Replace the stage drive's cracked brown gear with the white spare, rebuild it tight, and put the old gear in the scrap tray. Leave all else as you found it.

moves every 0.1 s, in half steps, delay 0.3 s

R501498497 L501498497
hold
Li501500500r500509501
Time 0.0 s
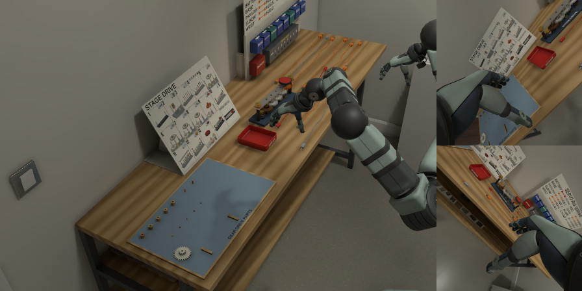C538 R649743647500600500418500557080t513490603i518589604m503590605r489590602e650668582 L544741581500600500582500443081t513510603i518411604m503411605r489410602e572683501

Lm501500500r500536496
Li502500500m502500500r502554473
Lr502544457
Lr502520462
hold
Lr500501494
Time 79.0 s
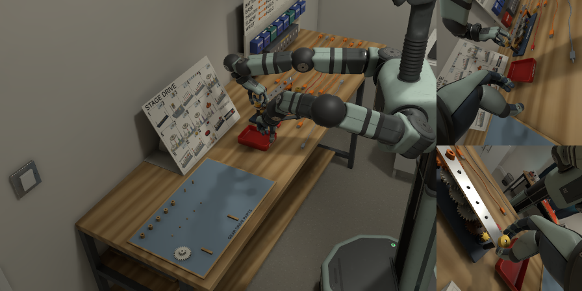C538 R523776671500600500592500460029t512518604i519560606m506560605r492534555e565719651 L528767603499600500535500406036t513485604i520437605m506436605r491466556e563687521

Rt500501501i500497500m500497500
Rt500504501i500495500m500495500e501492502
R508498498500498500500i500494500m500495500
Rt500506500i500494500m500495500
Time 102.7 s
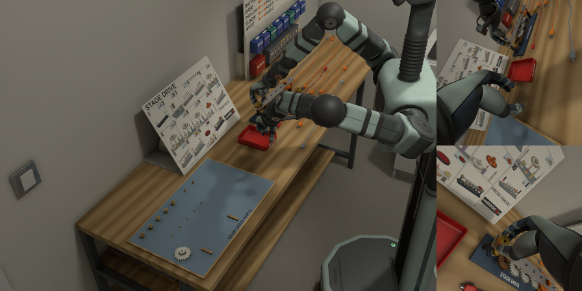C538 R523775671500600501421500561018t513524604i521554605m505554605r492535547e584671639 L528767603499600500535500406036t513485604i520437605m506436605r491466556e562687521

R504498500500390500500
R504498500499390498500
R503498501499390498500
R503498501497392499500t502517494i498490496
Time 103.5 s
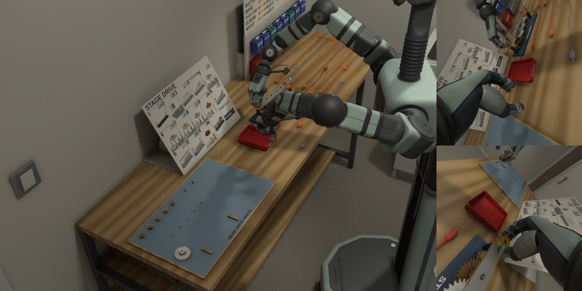C538 R523776671500600500444500417018t511523604i520553605m505554605r492536547e583686673 L528767603499600500535500406036t513485604i520437605m506436605r491466556e562687521

R505496502501412502500
R504496500502404499500e467576472
R504498500501396497500e461550441
R505498497501392497500e458524431
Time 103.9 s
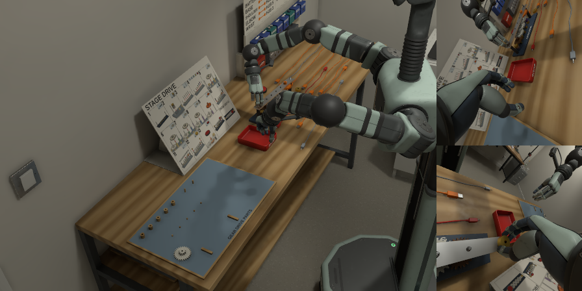C538 R523776671500600501516501401018t512523604i520553605m505553605r492536547e579708680 L528767603499600500535500406036t513485604i520437605m506436605r491466556e563687521

R505498496500392500500e468506429
R505498496500390500500t502511497i499491497m500493497e474488435
R505496497500410500500t502512497e480480445
R505492497500454500500t502514496m500492497
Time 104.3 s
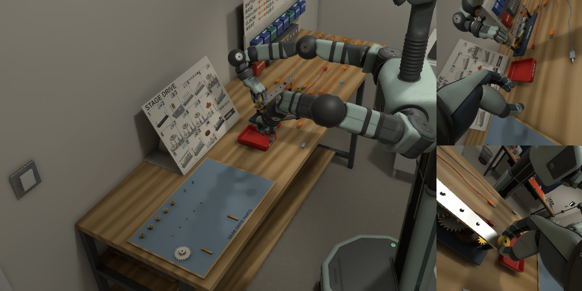C538 R523776671500600501580500440018t512523604i520554605m505554605r492536547e572718671 L528767603499600500535500406036t513485604i520437605m506436605r491466556e562687521

Rt501514497i499492498m500493498
Rt501513497i499493498m500495498
hold
hold
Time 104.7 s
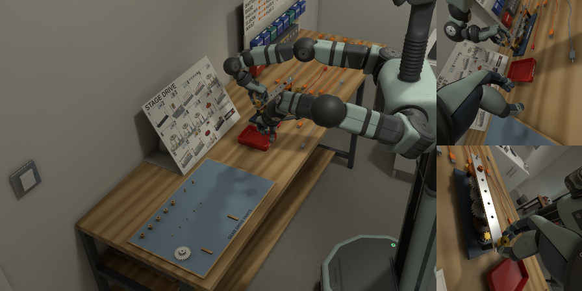C538 R523775671500600500600500496018t512522604i520553605m505553605r492536547e568714661 L528767603499600500535500406036t513485604i520437605m506436605r491466556e562687521

hold
R505478497502516499500
R509462496502534499500
R515462489501558502500
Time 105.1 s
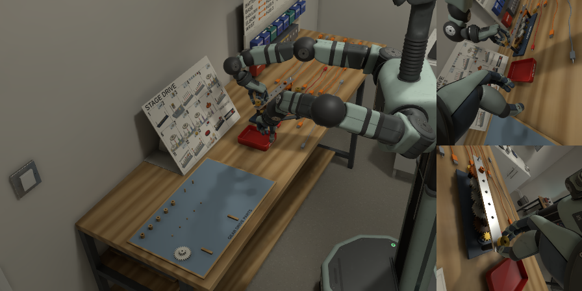C538 R523775671500600500600500497018t512522604i520553605m505553605r492536547e568714661 L528767603499600500535500406036t513485604i520437605m506436605r491466556e563687521

R520470482501580502500
R526478476500590500500t502514496m500494498
R530486470498590501500t502516495i498492497m500493497
R532492465498592501500t502518494i498491497m500492496
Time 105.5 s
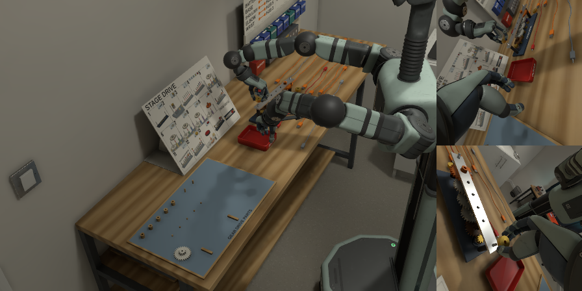C538 R524769670500600501596500472018t512522604i520553605m505553605r492536547e570708664 L528767603499600500535500406036t513485604i520437605m506436605r491466556e563687521

R534494464500590500500t502518494i498490497
R536498463500590500500
R534502464500590500500e569450542
R527510469500590500500e567464543
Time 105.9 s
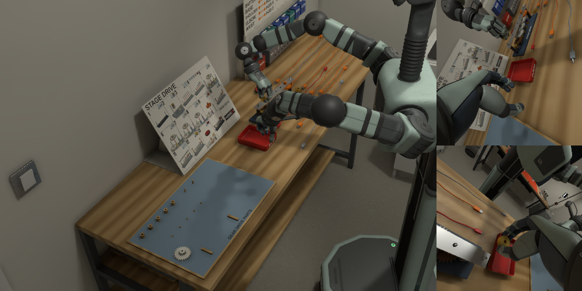C538 R530767664500600500557500418018t512523604i520553605m505553605r492536547e580693674 L528767603499600500535500406036t513485604i520437605m506436605r491466556e563687521

R522516476500590500500e560476538
R518524482498592501500
R513530485499590503500
R508536489501590502500
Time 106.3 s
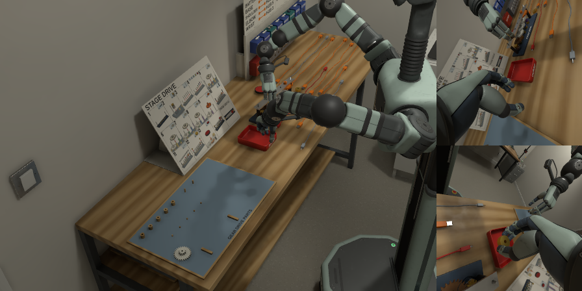C538 R536768657501600500493501400018t513523604i520553605m505553605r492536547e595681683 L528766603499600500535500406036t513485604i520437605m506436605r491466556e562687521

R506540493503590501500
R504542494501592502500
R503546496501592502500
R501546497500588500500
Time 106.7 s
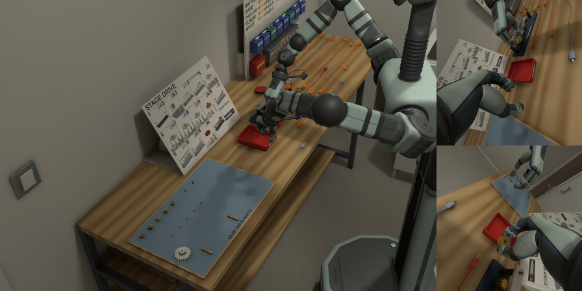C538 R539775654501600500432500427018t513523604i520553605m505553605r492536547e604679688 L528767603499600500535500406036t513485604i520437605m506436605r491466556e562687521

R499544498500586500500e426508433
R499542498501584502500e418518422
R500540496501580502500e418522406
R500538496501560502500e430530418
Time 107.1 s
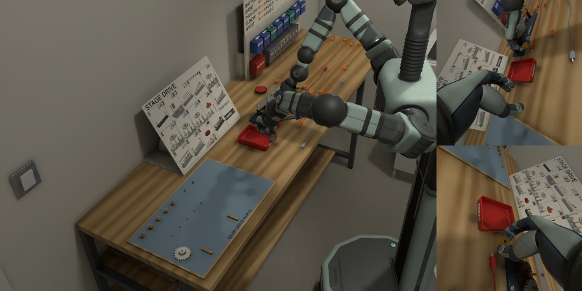C538 R539785654501600500401501486018t513523604i520553605m505553604r492536547e597679683 L528767603499600500535500406036t513485604i520437605m506436605r491466556e562687521

R501536497501532502500
R502524499500512500500t502515496i499491497m499493497
R503510501t502512497i499493498m500494498
Rm500494498
